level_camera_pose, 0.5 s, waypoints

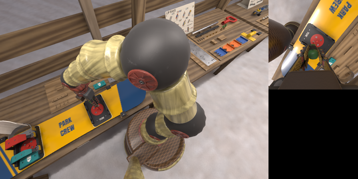R -267 662 265, 1 100 0, -92 1 39, 30. Base. Camera 865, 0 88 48, 100 0 0
R433665316501600500408501539030 B500500500

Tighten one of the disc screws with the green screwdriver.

R433666317499600500490500600022
